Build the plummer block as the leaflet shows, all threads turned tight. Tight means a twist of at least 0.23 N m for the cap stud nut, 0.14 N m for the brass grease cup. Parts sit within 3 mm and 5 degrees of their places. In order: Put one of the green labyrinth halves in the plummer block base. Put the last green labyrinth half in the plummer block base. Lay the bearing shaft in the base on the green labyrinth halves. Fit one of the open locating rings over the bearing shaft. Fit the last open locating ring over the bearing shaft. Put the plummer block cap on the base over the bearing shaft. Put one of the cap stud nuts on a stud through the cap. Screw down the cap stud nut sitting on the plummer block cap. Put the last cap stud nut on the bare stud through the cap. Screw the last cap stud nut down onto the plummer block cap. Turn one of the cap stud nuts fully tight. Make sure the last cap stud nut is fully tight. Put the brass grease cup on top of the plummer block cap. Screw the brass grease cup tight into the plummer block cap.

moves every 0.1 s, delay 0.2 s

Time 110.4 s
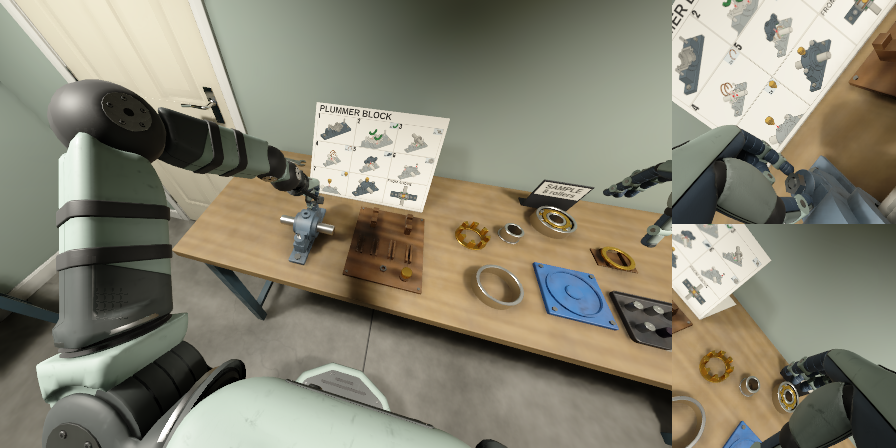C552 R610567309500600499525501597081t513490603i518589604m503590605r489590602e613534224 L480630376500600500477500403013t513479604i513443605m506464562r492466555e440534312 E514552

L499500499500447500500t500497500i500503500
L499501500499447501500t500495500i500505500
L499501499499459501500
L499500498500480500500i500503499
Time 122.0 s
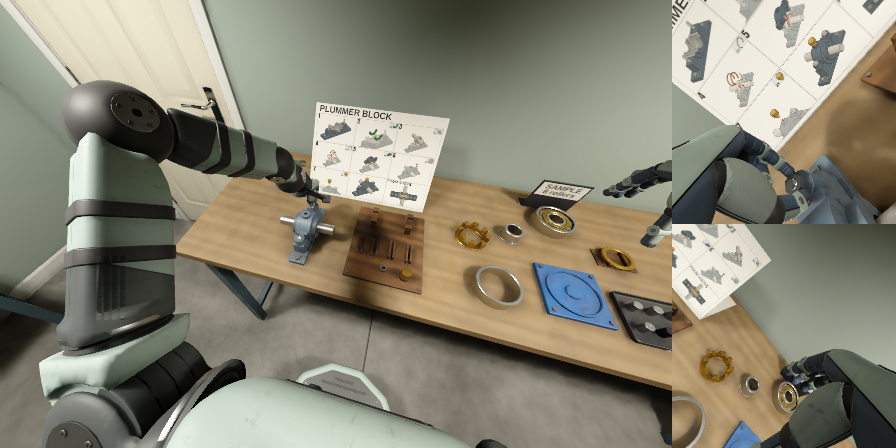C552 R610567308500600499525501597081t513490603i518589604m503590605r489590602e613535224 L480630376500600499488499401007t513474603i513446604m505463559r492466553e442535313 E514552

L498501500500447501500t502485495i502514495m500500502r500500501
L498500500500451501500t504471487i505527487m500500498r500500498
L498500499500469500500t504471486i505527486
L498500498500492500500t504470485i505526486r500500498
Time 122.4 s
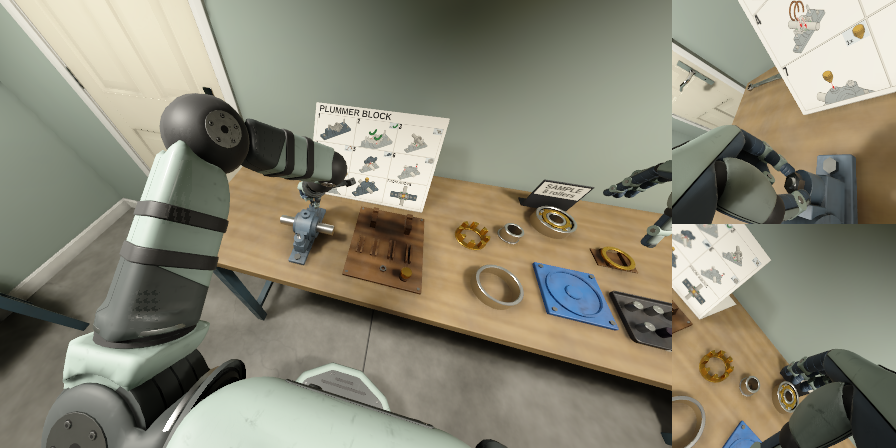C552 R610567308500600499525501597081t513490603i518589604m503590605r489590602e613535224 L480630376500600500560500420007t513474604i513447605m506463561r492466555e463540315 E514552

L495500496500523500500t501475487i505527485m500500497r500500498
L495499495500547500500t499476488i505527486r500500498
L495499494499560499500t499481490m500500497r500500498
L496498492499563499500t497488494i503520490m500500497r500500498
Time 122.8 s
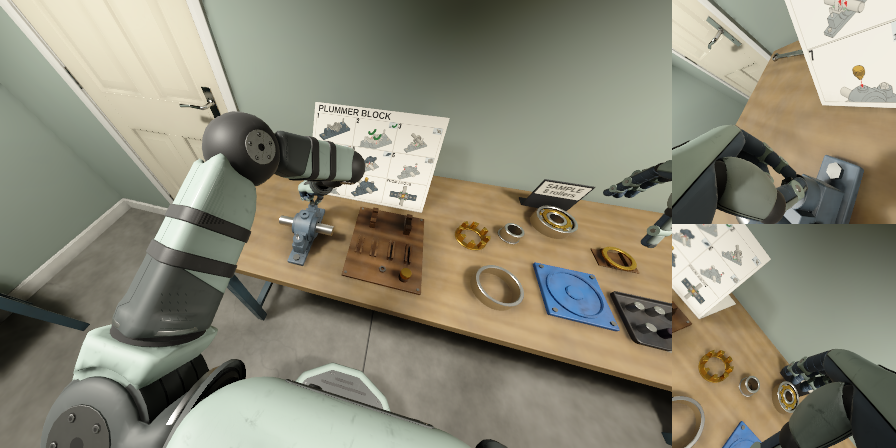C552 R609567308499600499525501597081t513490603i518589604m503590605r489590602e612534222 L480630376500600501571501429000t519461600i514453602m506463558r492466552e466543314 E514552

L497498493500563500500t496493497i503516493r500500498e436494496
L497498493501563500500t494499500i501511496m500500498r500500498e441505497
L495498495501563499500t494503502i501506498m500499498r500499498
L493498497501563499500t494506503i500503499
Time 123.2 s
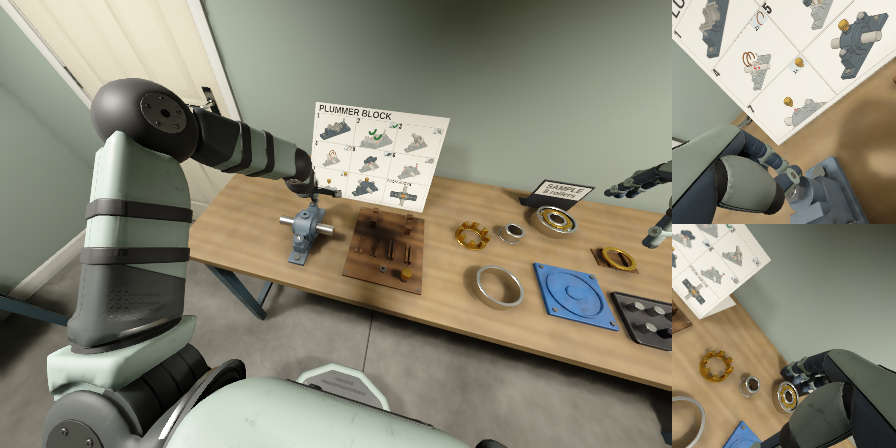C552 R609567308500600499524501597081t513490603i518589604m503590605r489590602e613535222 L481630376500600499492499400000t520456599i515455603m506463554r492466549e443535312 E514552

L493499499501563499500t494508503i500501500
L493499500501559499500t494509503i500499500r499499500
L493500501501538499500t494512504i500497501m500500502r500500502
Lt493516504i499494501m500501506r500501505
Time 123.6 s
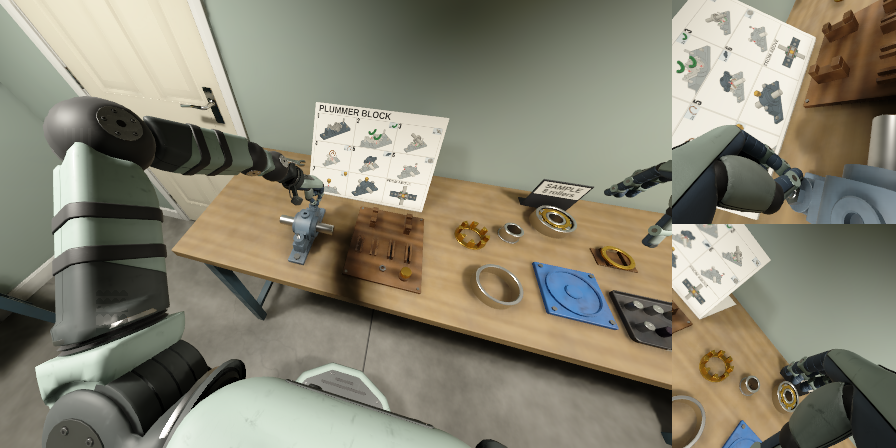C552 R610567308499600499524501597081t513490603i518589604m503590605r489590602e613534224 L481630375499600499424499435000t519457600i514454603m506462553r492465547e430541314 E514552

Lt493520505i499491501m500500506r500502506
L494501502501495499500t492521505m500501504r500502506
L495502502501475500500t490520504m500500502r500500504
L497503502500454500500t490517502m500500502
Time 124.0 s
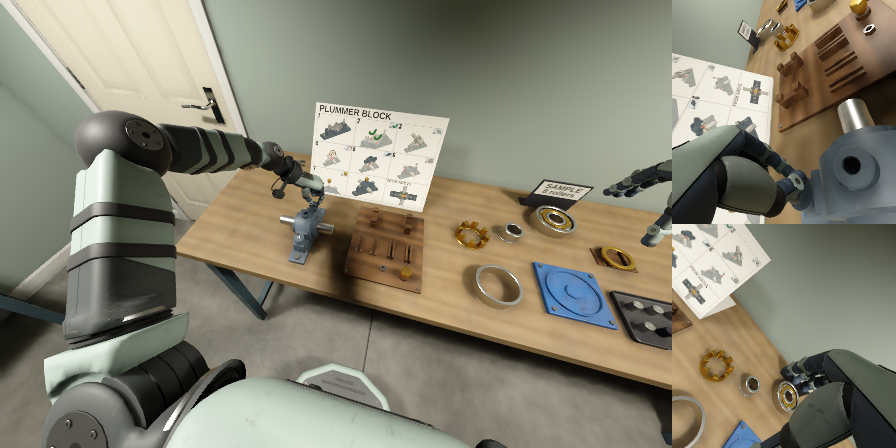C552 R610567309500600499525501597081t513490603i518589604m503590605r489590602e613534224 L481629375499600499404499474000t520463601i513448605m506463557r492466552e431545317 E514552

L500499499501443500500t495507500
L499500497500441500500m500500502
L499500497500440501500t500501500e532489500
L500500498500440501500t502499500m499500502
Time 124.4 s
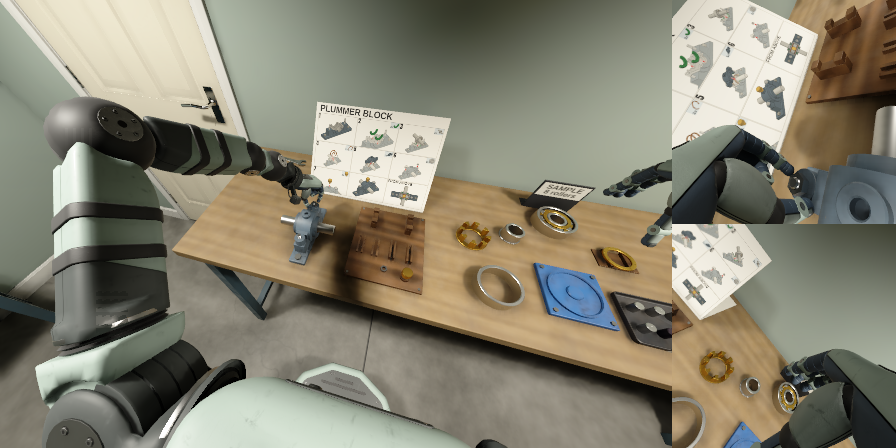C552 R610567308500600499525501597081t513490603i518589604m503590605r489590602e614534223 L481630376500600499432499427017t510482605i513443605m506463560r492466555e432538312 E514552

L500501499500440501500t503500500
L500500499501439501500t503499500i500501500
L500500499501439501500t503495500i500504500m500500501
L500501499500443501500
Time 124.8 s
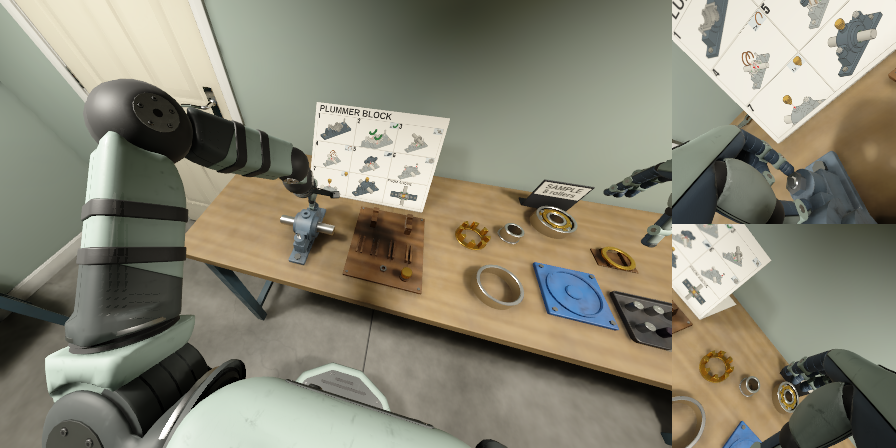C552 R610567308500600499525501597081t513490603i518589604m503590605r489590602e613534224 L480630376500600499511499401016t510481604i513443605m505463562r492466556e448535313 E514552

L500501498500464500500t501495500i500504500
L499500498500490500500t500496500i500503500
L497500498500523500500t500496500i500501500
L497500498500547499500t501494498i501508497m500500499r500500499
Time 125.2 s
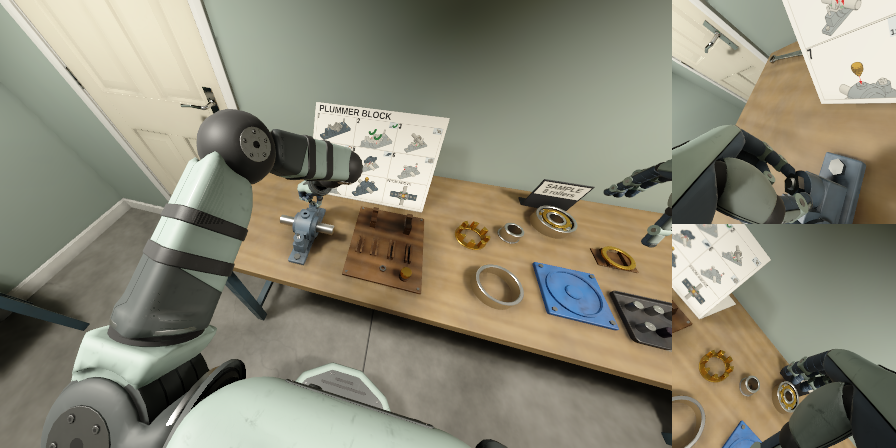C552 R610567308499600499525501597081t513490603i518589604m503590605r489590602e612534223 L480630376500600500576500435010t513477604i513446605m505463562r492466556e468544315 E514552

L499500498500559499500t502484494i503518493m500500497r500500497
L499500499500562499500t502477490i505524489
L500499499500563499500t501474488i505528486m500500497e437497496
L500499498500562498500t501472486i506530483m500500497r500500498
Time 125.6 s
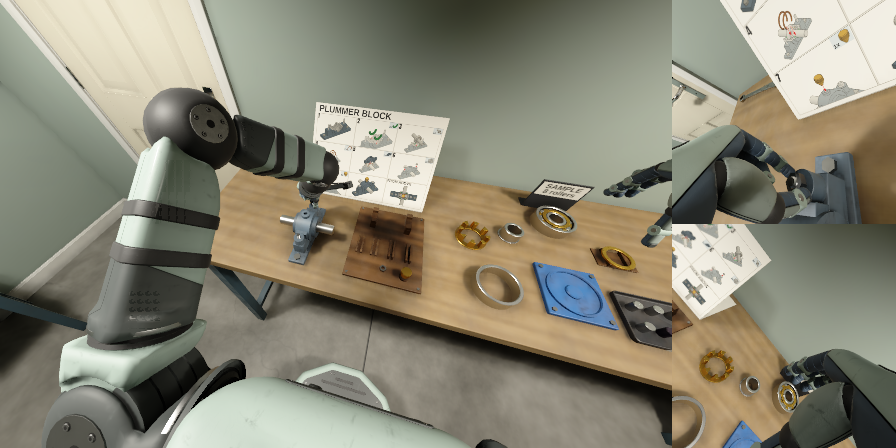C552 R610567308500600499524501597081t513490603i518589604m503590605r489590602e613534224 L480630376500600500532500405006t514473604i513447605m505463562r492466555e455536314 E514552

L500499498500562498500t501473487i506530484r500500498
L500499499501563499500i506528485m500500497r500500498
L500498499501562499500t503475488i505526487r500500498
L500498499501558499500t502481493i503519492
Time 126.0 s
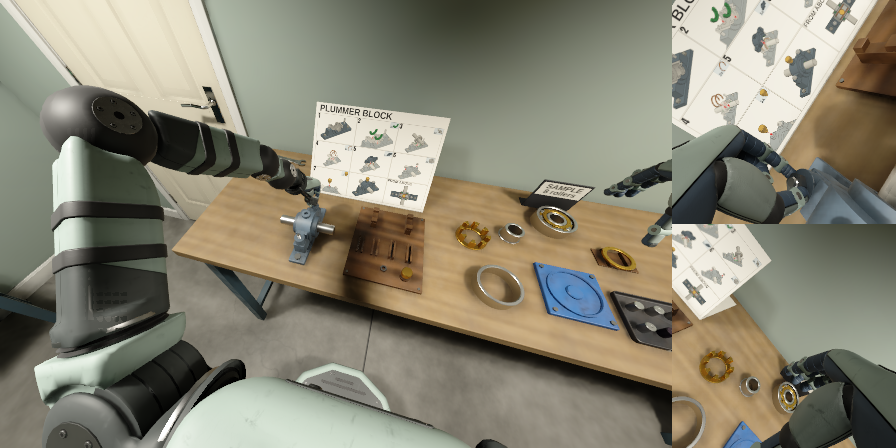C552 R610567308500600499524501597081t513490603i518589604m503590605r489590602e614534223 L481630376500600499446499416004t513472603i514449604m505463558r492466552e432537312 E514552

L499498499501537500500t500493498i501507498m500500501r500500501
Lt499500500i500499500
Lt500501500
Li500499500
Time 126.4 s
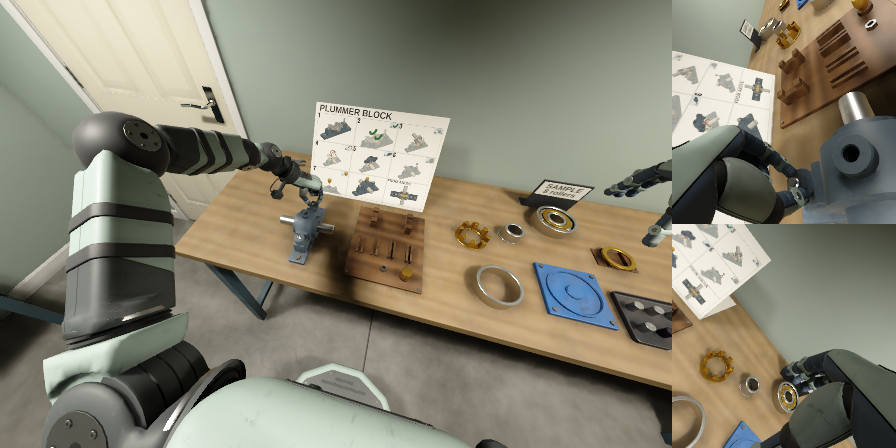C552 R610567308500600499525501597081t513490603i518589604m503590605r489590602e613534223 L480630376500600500403500476005t512473604i515449605m505463556r492466550e431545316 E514552

hold
Lt500502500i500499500
L500500499500496500500
L500500499499476500500t500502499i500499499
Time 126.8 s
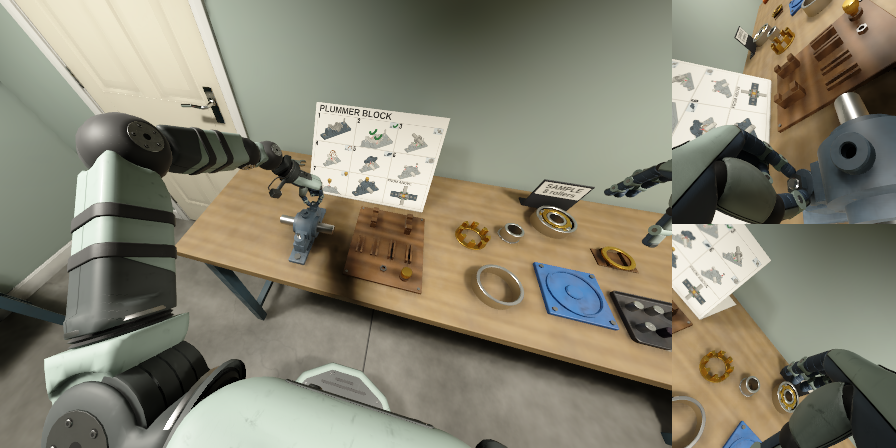C552 R610567308500600499525501597081t513490603i518589604m503590605r489590602e613534223 L480630376500600500403500478007t512474604i514446605m505463557r492466551e431545316 E514552

L500499498499454500500t500502500m500500501
L500499498500444500500i499499500m500500502r500500502e501481490
L500499498500441501500t500502501i499499501m500501503r500500503
L500500499500441501500i499499501
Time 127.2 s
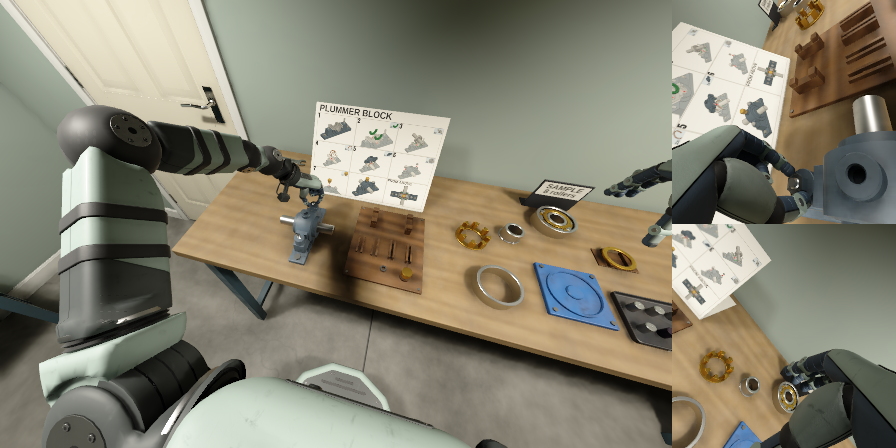C552 R610567308500600499525501597081t513490603i518589604m503590605r489590602e613534223 L480630376500600499415500447010t512476603i514445604m505463557r492466551e430541313 E514552

L500500500500441501500m500500502
L500501500500441501500
L499501500500440501500t501498500i500501500m500499502r500500501
L499501500500440501500t501495500i500504500
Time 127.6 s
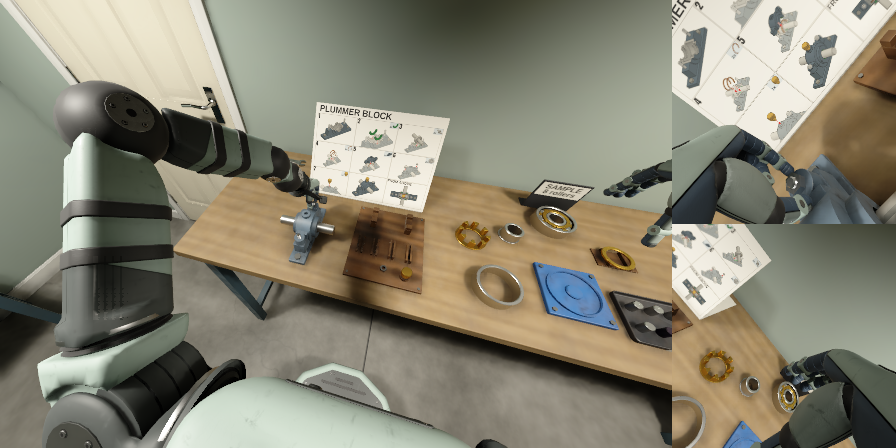C552 R610567309500600499525501597081t513490603i518589604m503590605r489590602e613534224 L480630376500600499483499401012t512478604i513444605m505464560r492466554e441535313 E514552

L500501499500444501500
L500501498500464500500t501496499i501504499
L499500498500490500500t502485495i503515495m500500498r500500499
L498500499500522500500t503474489i505526488m500500497r500500497e480492501
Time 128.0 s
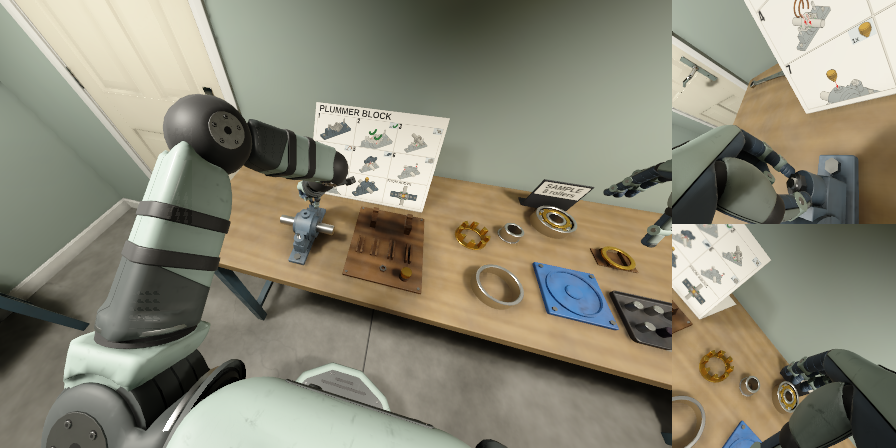C552 R610567308500600499525501597081t513490603i518589604m503590605r489590602e613534224 L480630376500600500562500421008t512475604i513446605m505463562r492466555e464541315 E514552

L498500499500545499500t504469485i506531484
L499500498500557499500m500500497
L499500498500560499500i506528485r500500498
L500500499500560499500t501474488i505525488m500500497r500500498
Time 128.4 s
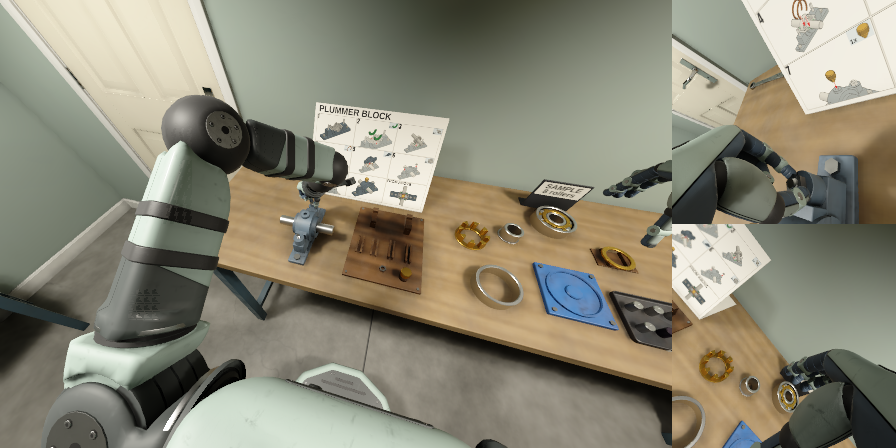C552 R609567308500600499524501597081t513490603i518589604m503590605r489590602e613534224 L480630376500600500545500411004t514472604i513449605m505463560r492466553e457538315 E514552

L500499499500561499500t500478490i504522490r500500498
L500499499500561499500t499482493i503518493m500500497r500500498
L500499499500560499500t500485494i503515494r500500498
L499499499501561499500t500487496i502513496m500500498r500500498
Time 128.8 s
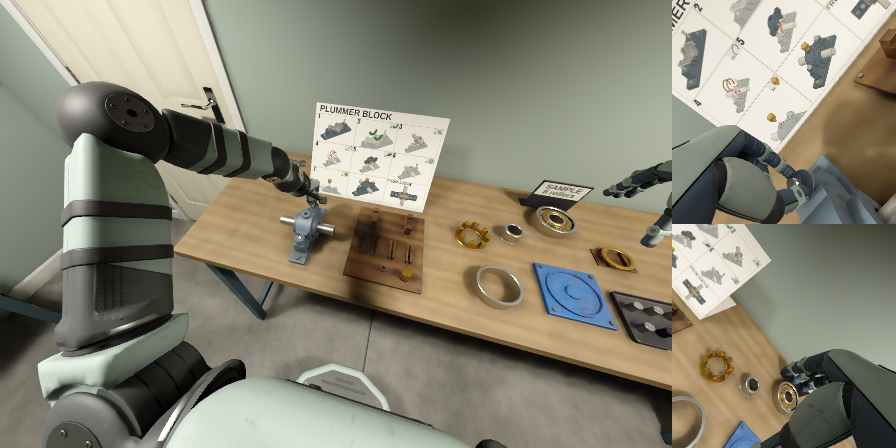C552 R610567308500600499524501597081t513490603i518589604m503590605r489590602e614535224 L481630376500600500462499408004t514472604i513448605m506463557r492466551e436536312 E514552

L499499499501557499500t500491497i502509497
L499499499501536499500t500497499i500503499m500500501r500500501
L499499499500513500500t500499500i499500500
L499499498500501500500t499500500i500499500
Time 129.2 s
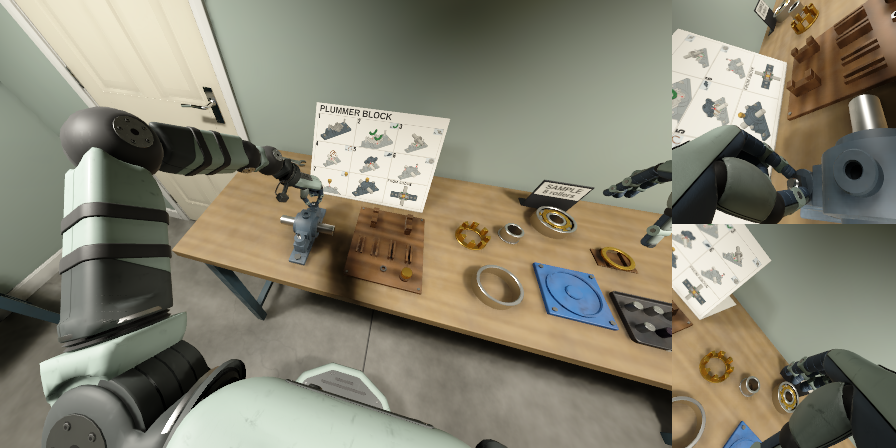C552 R610567308500600499525501597081t513490603i518589604m503590605r489590602e614535223 L480630376500600500405500468005t514473604i513448605m506463554r492466548e431544316 E514552

L500499499500494500500t499500500i500499500
L500499499499475500500t499501500
L500499499499454500500t500503500i500498500e493483489
L500499498500443501500t500503499i500497500
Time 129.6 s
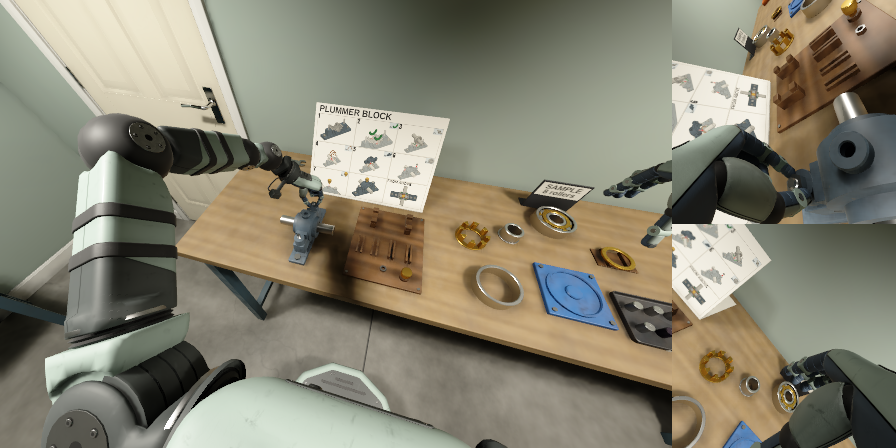C552 R610567308500600499525501597081t513490603i518589604m503590605r489590602e613535223 L480630376500600500402500479007t514474604i513446605m506463555r492466550e431545316 E514552

L500500498500440501500
L500500499500440501500
L500500500500440501500
L500500500500440501500
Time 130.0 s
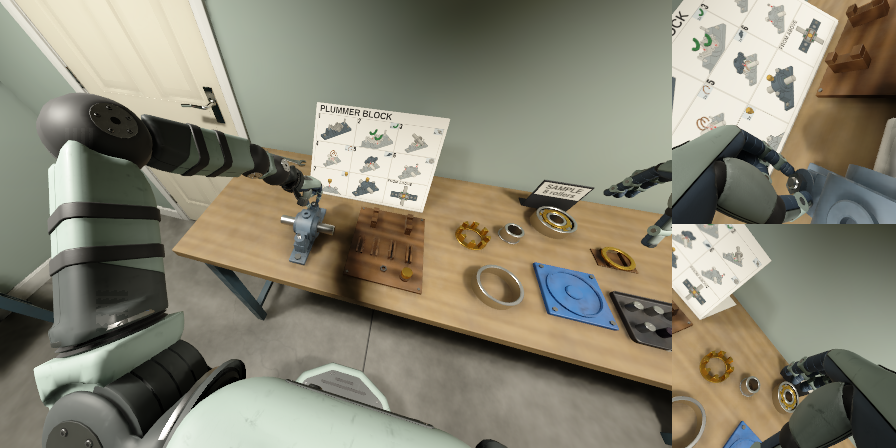C552 R610567308500600499525501597081t513490603i518589604m503590605r489590602e614534224 L481630376500600499445499417011t513477604i513444605m506463556r492466550e432537312 E514552

L500500500500439501500t499501501m500501507r500500506e559512508
L500500499500438501500t499498501i500504500
L499500499500443501500r500500505
L500500498500464500500t500496500
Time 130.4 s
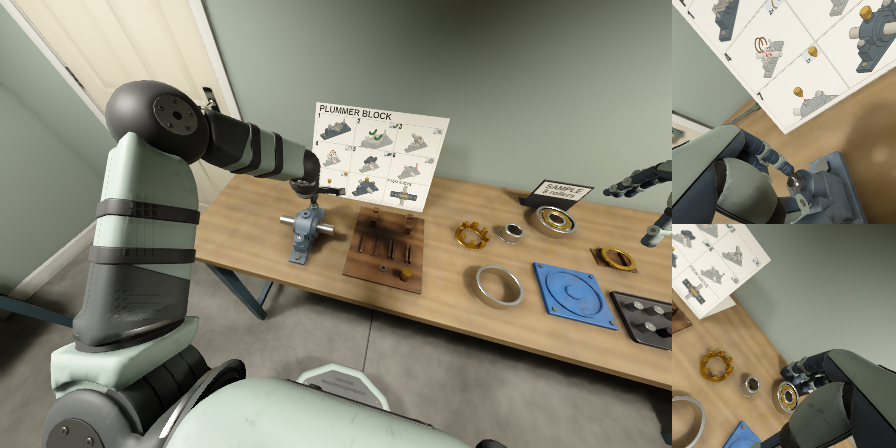C552 R610567309500600499525501597081t513490603i518589604m503590605r489590602e613534224 L480630376500600500527500404012t513478604i513443605m506463557r492466551e452536314 E514552

L500501498500490500500t500497499i500502499
L498500498500522500500t501486496i502513496m500499498r500500498
L498500498499546500500t502475490i504524489m500500497
L498500498500558499500t504468484i507532483r500500497
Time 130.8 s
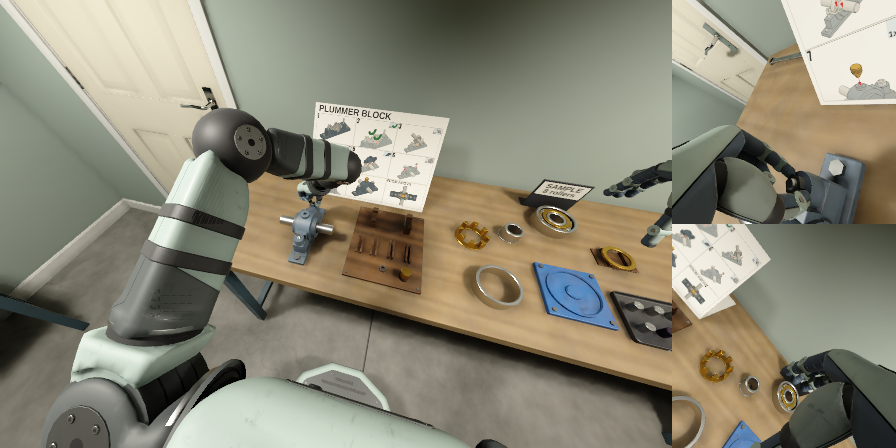C552 R610567308499600499525501597081t513490603i518589604m503590605r489590602e612534223 L480630376500600501572500431007t513475604i513446605m506464562r492466556e466543315 E514552

L499500498500560499500t503469484m500500497
L500500499500561499500m500500497r500500498
L500499499500562499500t502472486i506529485r500500498
L500499499500562498500t501474488i505526488m500500497r500500498
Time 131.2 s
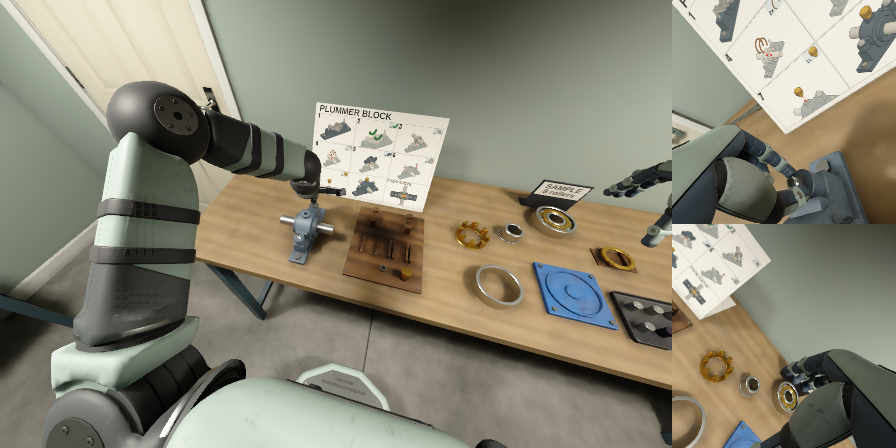C552 R610567308500600499524501597081t513490603i518589604m503590605r489590602e613534224 L480630376499600500506500400003t515471604i513448604m506464559r492466553e447535313 E514552

L500499499500561499500t500478490i504523490r500500498
L500499499501562499500t500481492i504519492m500500497r500500498
L500499499501558499500t500487495i502514495
L500499498500537499500t501495499i498505499m500500501r500500501
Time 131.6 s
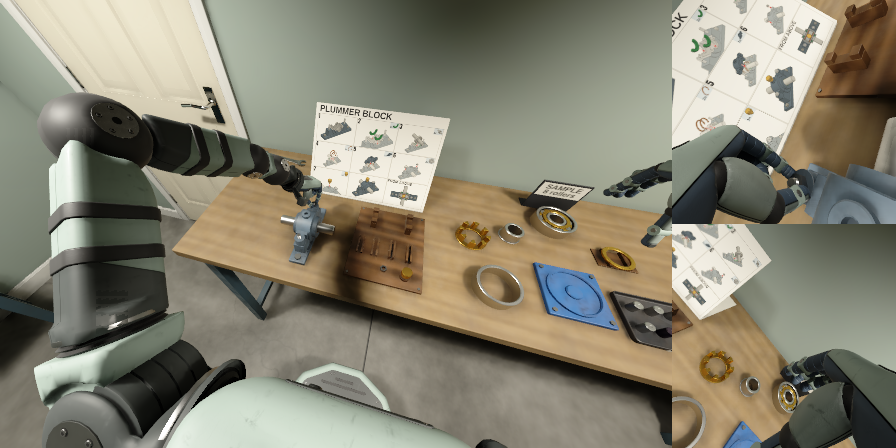C552 R610567308500600499524501597081t513490603i518589604m503590605r489590602e614534224 L481630376500600499427499432003t514472604i513448605m506463556r492466551e431539313 E514552

Lt504501500i493498500
Li498498500
L499499499t503500500i499499500
Li499499500
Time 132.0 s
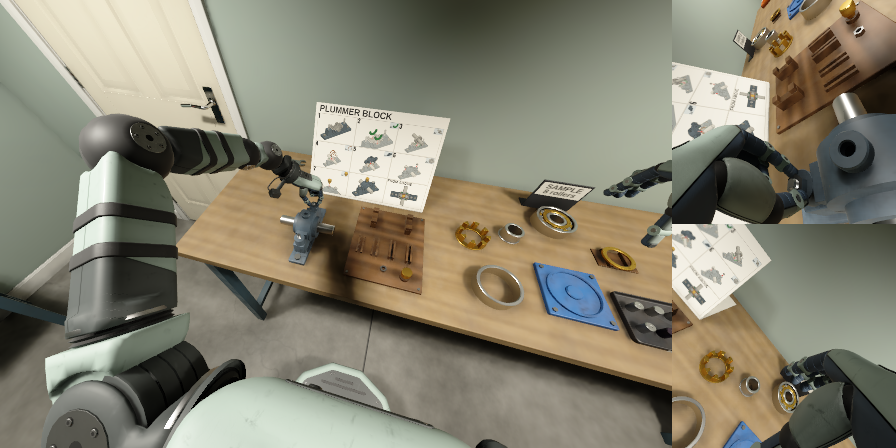C552 R610567308500600499525501597081t513490603i518589604m503590605r489590602e613534223 L480630375500600500402500480006t511474604i515448605m506464555r492466550e431546316 E514552

Lt502502500i499497500
L500499499500496500500i499496499
L500499499500475501500t501503499i499497499e493490493
L500500499500453501500t500501500i499500500
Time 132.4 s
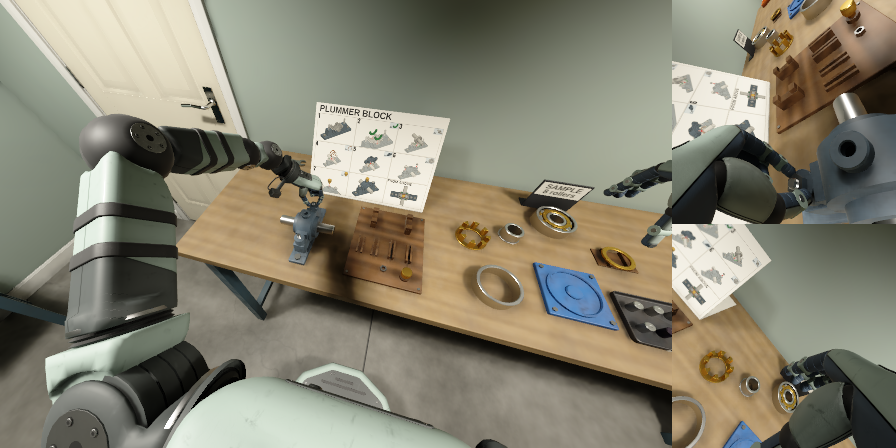C552 R610567308500600499525501597081t513490603i518589604m503590605r489590602e613534223 L480630376500600500402500479009t514475604i513445605m506463556r492466551e431546317 E514552

L500499498500442501500i500502500
L499499498500440501500
L500499499500440501500t499501500i500501500m500500502r500500501
L500500500500439501500r500500502
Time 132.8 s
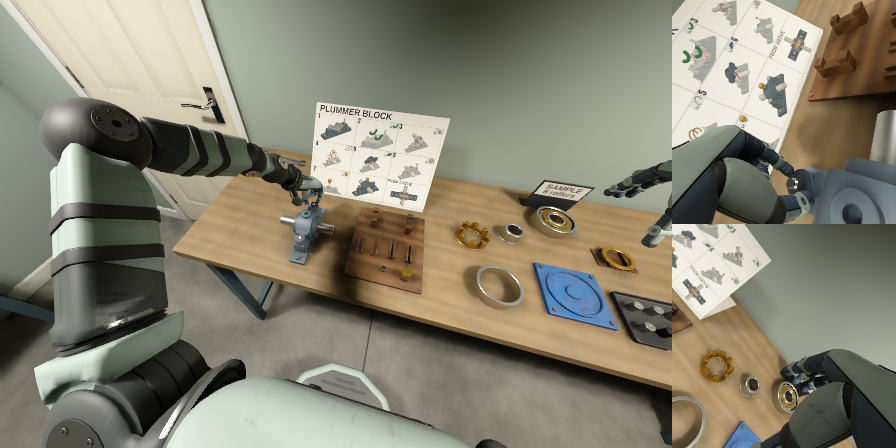C552 R610567308500600499525501597081t513490603i518589604m503590605r489590602e614534223 L481630376500600499428499431011t515477604i512444605m506463556r492466551e430540313 E514552

L500500501500439501500
L500500500501439501500t498500501m499500505r500500504
L499500500501439501500t498497501i500503501
L499500499500442501500t499496500
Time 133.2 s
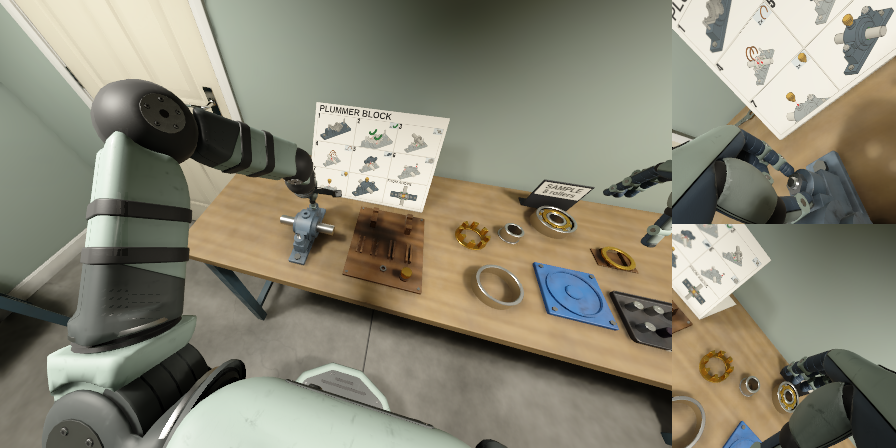C552 R610567309500600499525501597081t513490603i518589604m503590605r489590602e613534224 L480630376500600499517499401012t514478604i513444605m506464558r492466553e446535313 E514552

L500501498500463500500t500497500i500502500
L500501498500490500500t501490497i501509497m500500499r500500499
L498501499500520500500t502483495i503517494m500500497r500500497e481493501
L498500499500541499500t502480493i504520492
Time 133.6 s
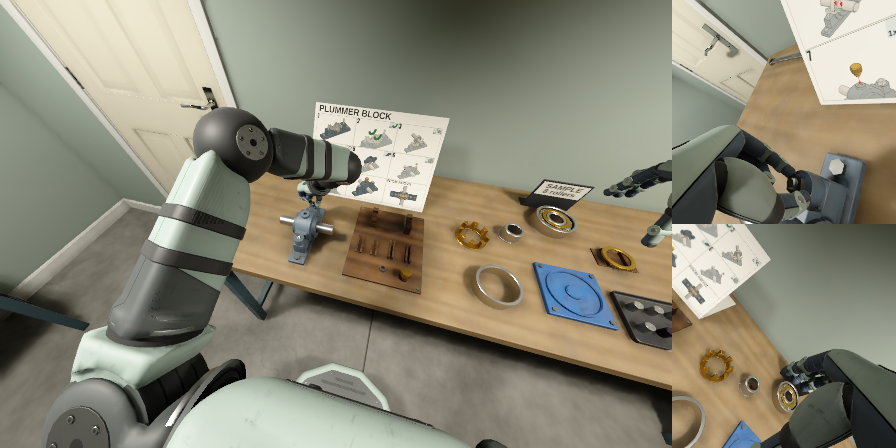C552 R610567308499600499525501597081t513490603i518589604m503590605r489590602e612534223 L480630376500600501573500432008t512475604i513446606m505464562r492466556e466543315 E514552

L498500498500551499500t501480493i504520492m500500497
L499500498500554499500t500480492i503520492m500500497r500500498
L500500499500555499500r500500498
L501500499500555499500m500500497r500500498
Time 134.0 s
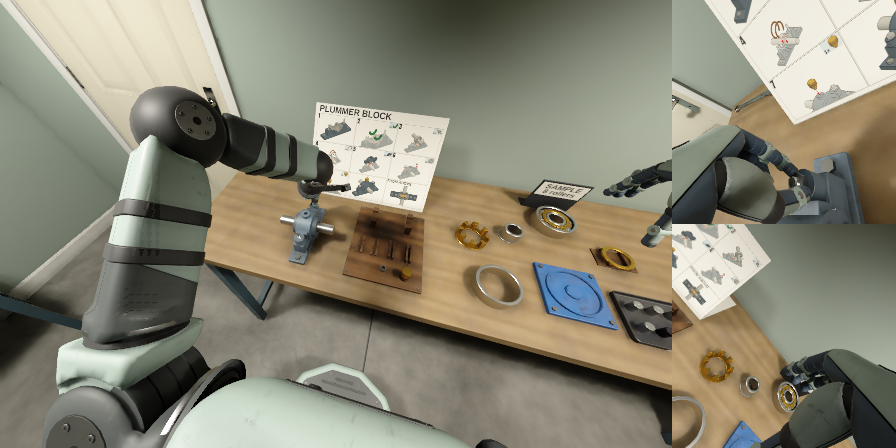C552 R610567308500600499524501597081t513490603i518589604m503590605r489590602e613534224 L480630376499600500524501403004t515472604i517448605m505464559r492466553e454537314 E514552

L501500499500555499500t500482493i500519492r500500498
L501499499500551499500t499487496i500514495
L500499499500533500500t498496499i500505499m500500501r500500501
Lt500501500i501497500
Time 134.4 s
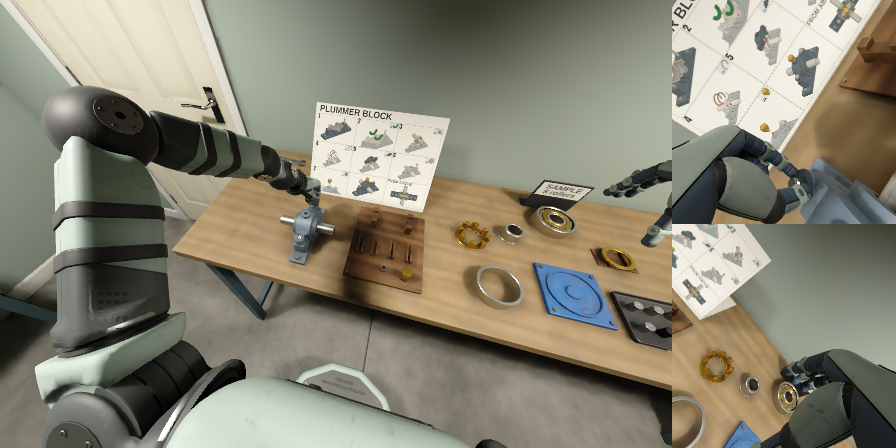C552 R610567308500600499524501597081t513490603i518589604m503590605r489590602e614534224 L481630376500600500449500414002t516471604i515450605m505464556r492466550e434536312 E514552

Lt499502500i501497500
Li501497500
L498499500t498502500
Lt499503500i501497501
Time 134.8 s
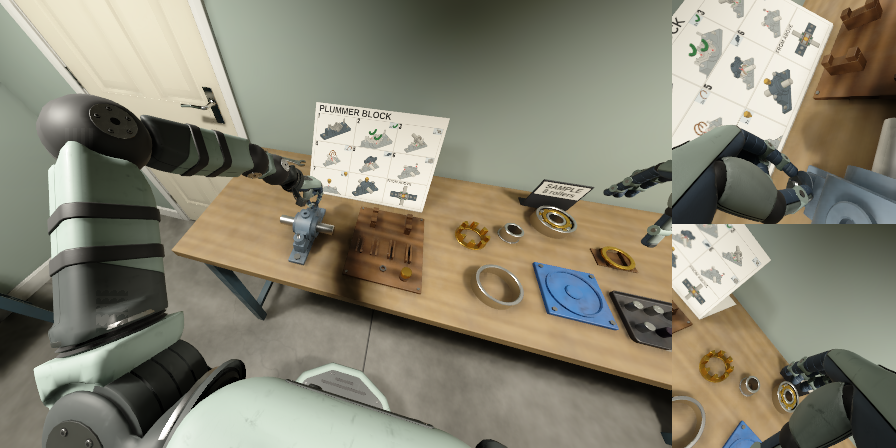C552 R610567308500600499525501597081t513490603i518589604m503590605r489590602e613534224 L480630376500600500433500425005t516473604i516448605m505464557r492466551e430539313 E514552

L499498499t499503500i500497500
L499489499t499503500i500498500
L500480499t499502500i499499500m500500502r500500501e496493494
L500483499t498501500i497499500m500500504r500500502e490500497
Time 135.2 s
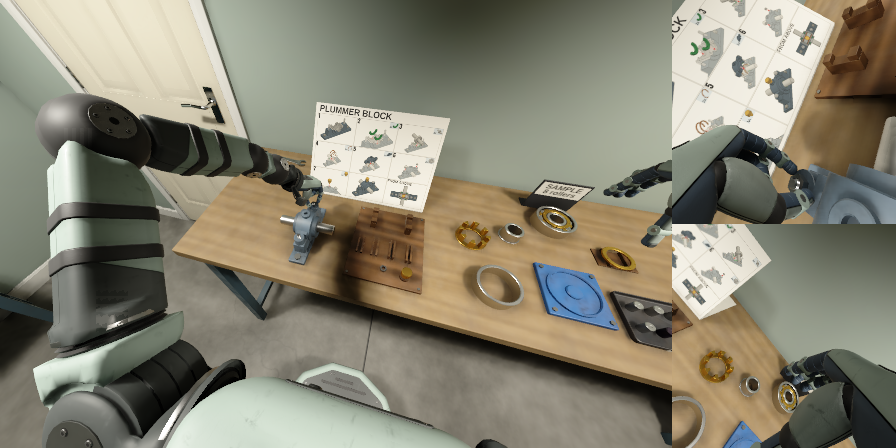C552 R610567308500600499525501597081t513490603i518589604m503590605r489590602e613534223 L480630376500600500434500425010t515476604i516444605m505463557r492466552e430538312 E514552

Lt498501500m500500504r500500503e485510501
L499499499m500500503e484516504
L499500500m500500502r500500502e485517504
L499499500i499500500e486517504
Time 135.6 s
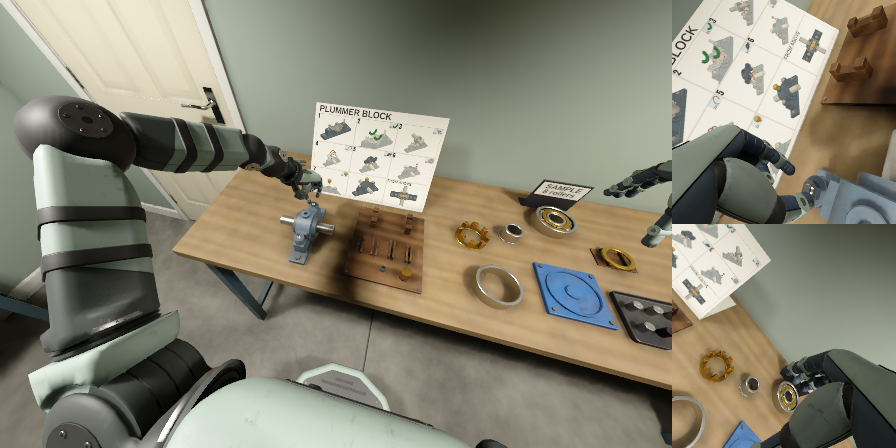C552 R610567308500600499525501597081t513490603i518589604m503590605r489590602e613534224 L480624376500600500434500425012t514478604i514443605m505464560r492466554e426538311 E514552

L504496494500498500500t499503500i499497500e491511502
L516489483500490500500e503497499
L529486472500482500500
L537490465500477500500t500501500
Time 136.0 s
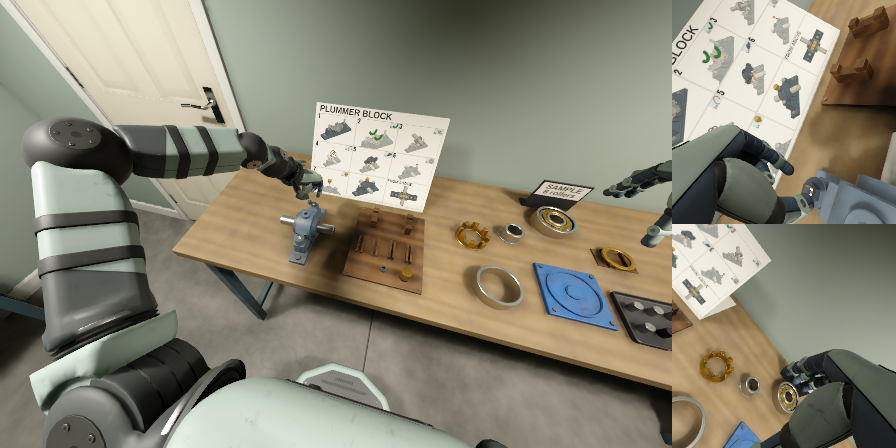C552 R610567308500600499525501597081t513490603i518589604m503590605r489590602e614534223 L482624374500600499436499423014t513479604i513442605m505464562r492466555e420544312 E514552

L540496462500474500500
L540499462500473501500
L540500463500473501500
L540500462500473500500
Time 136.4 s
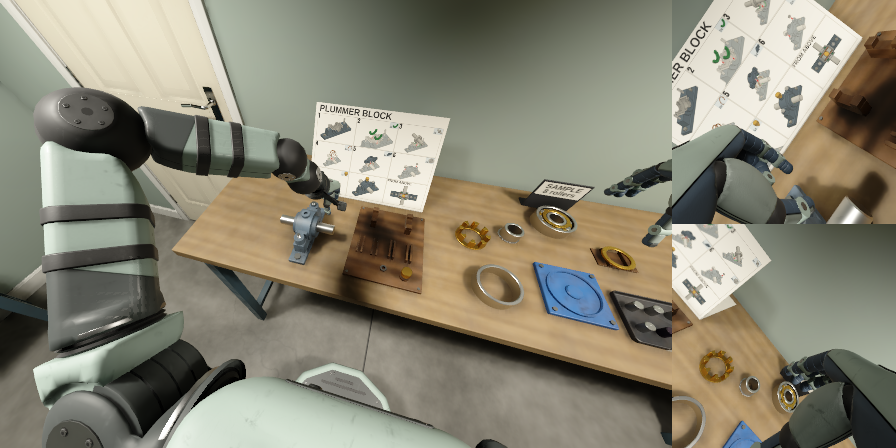C552 R610566308500600499525501597081t513490603i518589604m503590605r489590602e613534224 L497620361500600500465500406016t513481604i513440605m505464562r492466555e432537312 E514552

L539500462500473500500e571498491
L538500462500473500500e570501484
L538502463499473500500e571502474
L537505465500471500500e568512473
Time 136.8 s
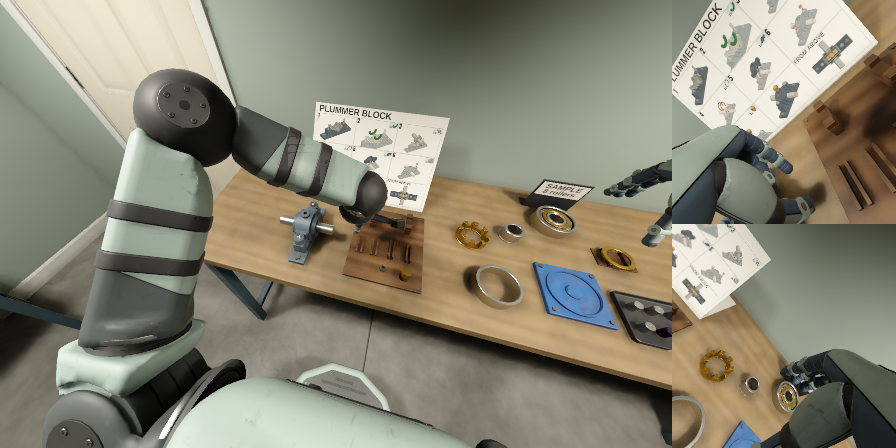C552 R610567308500600499525501597081t513490603i518589604m503590605r489590602e613534224 L514620345499600500502500400016t513481604i513440605m505464562r492466555e461532310 E514552

L533513468500473500500e558527482
L524527475500483500500e540538497
L511525487e520531505
L502512496
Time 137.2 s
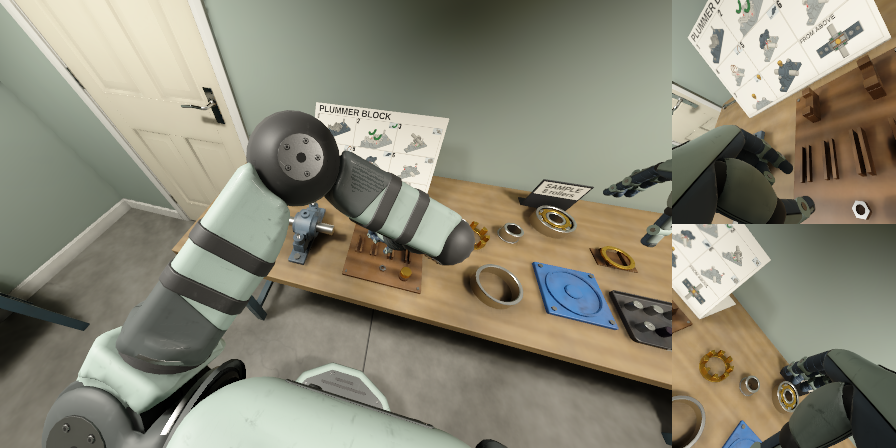C552 R610567309500600499525501597081t513490603i518589604m503590605r489590602e612534224 L528623333500600500537500407016t513481604i513440605m505464562r492466555e488537301 E514552

hold
L498499499
hold
L500501499
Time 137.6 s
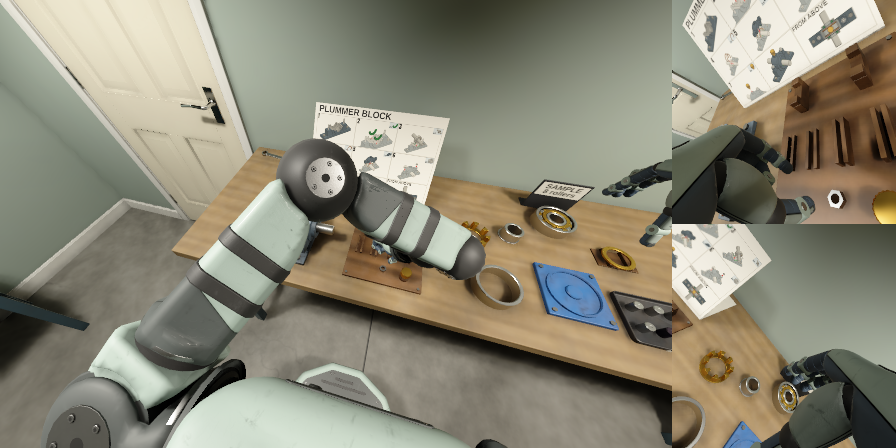C552 R609567309500600499524501597081t513490603i518589604m503590605r489590602e613534224 L531629330500600500542500409016t513481604i513440605m505464562r492466555e493545301 E514552

L500505499
L499509499500500499500
L499514498500499499500e503512504
L499516498e504514504
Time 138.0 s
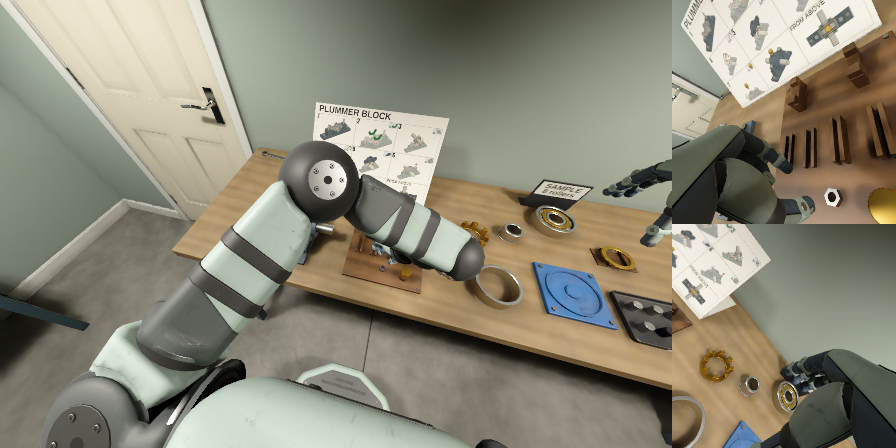C552 R609567309500600499525501597081t513490603i518589604m503590605r489590602e613534224 L532631329500600500541500409016t513481604i513440605m505464562r492466555e493546302 E514552

L500514498e504513503
L500508498
L499504498
hold
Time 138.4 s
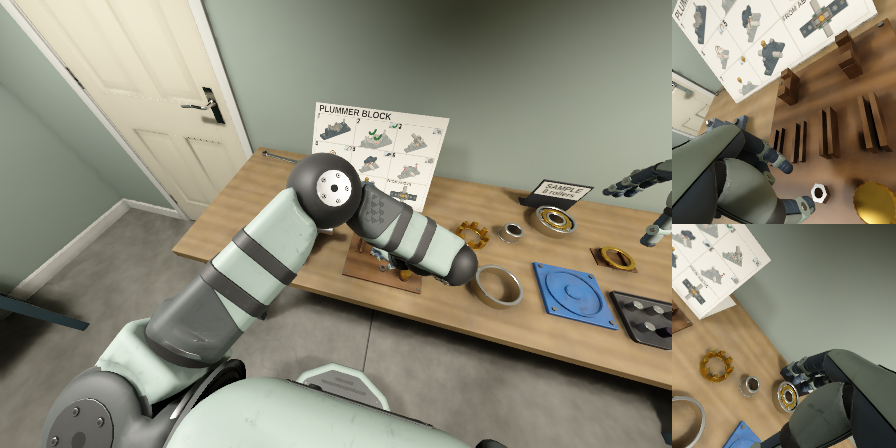C552 R609567309500600499525501597081t513490603i518589604m503590605r489590602e613534224 L532637329500600500542500409016t513481604i513440605m505464562r492466555e495550303 E514552

hold
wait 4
L499499500
hold
hold
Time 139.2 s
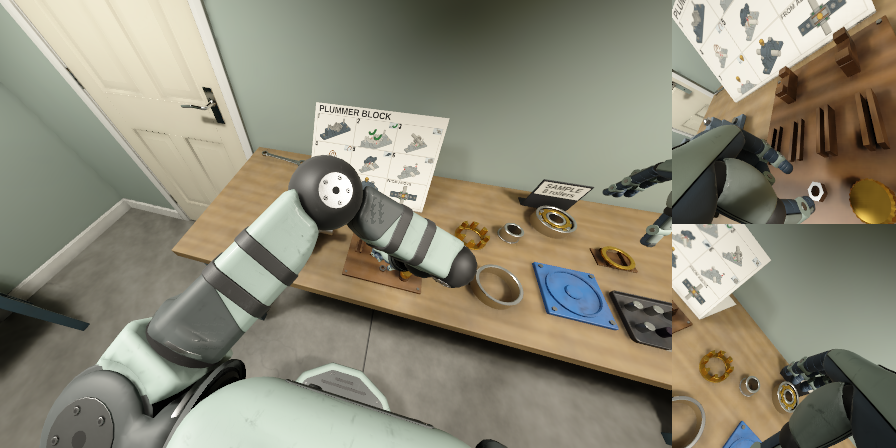C552 R609567309500600499525501597081t513490603i518589604m503590605r489590602e613534224 L532637329500600500542500409016t513481604i513440605m505464562r492466555e495551303 E514552

L498499499
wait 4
Lt500497500i500503500
Lt500495500i500505500
hold
Lt500496500i500505500
Lt500497500i500505500
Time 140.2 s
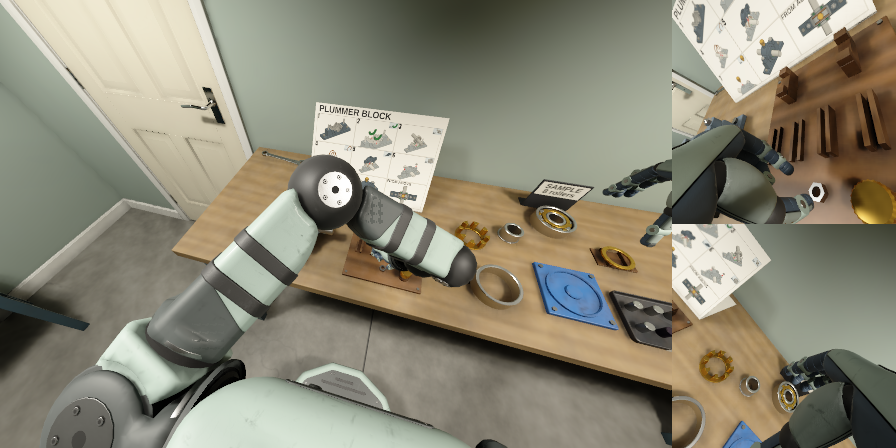C552 R609567309500600499525501597081t513490603i518589604m503590605r489590602e613534224 L532637329500600500542500409012t513478604i513443605m505464562r492466555e495551303 E514552

Lt500497500i500505500
Lt500496500i501505500
Lt500496500i501505500
Lt500496500i501505500
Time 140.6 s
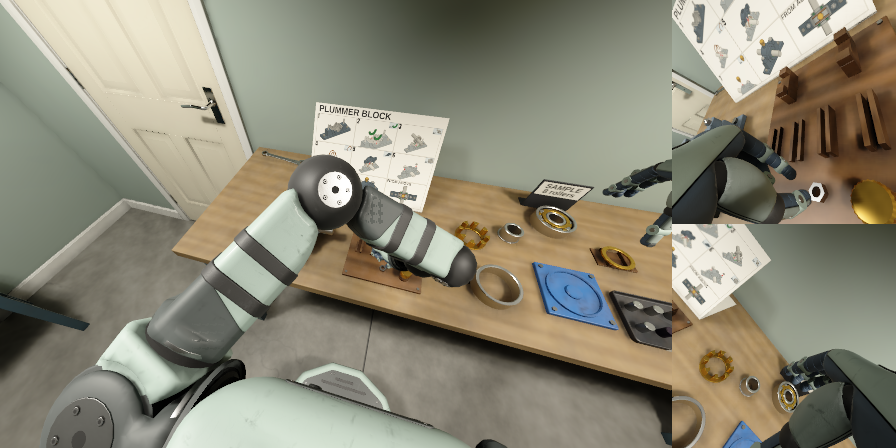C552 R609567309500600499525501597081t513490603i518589604m503590605r489590602e613534224 L532637329500600500542500409006t513474604i513449605m505464562r492466555e495551303 E514552

Lt500496500i500505500
Lt500496500i500505500
Lt499496500i500505499
Lt500496500
